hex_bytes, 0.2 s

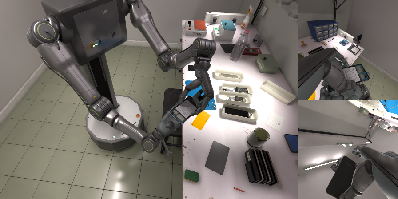R 144 583 415, 22 -97 -6, 71 12 69, 114, tips 18 -41 127, 25 152 127, 5 153 127, -15 154 123, -36 146 103. L 155 546 414, -60 70 -39, -68 -19 71, 32, tips 18 -22 148, 19 -90 149, 8 -53 74, -12 -51 67, -26 -49 61. Camera 1658, -1 77 64, 100 1 0

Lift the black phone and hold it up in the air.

80F7FD8797FC84F7EA0007FC81C8057FF7F780D8007DA81D800800800800800800800800800800800800D9E800800800800800800800800800800800800800800800
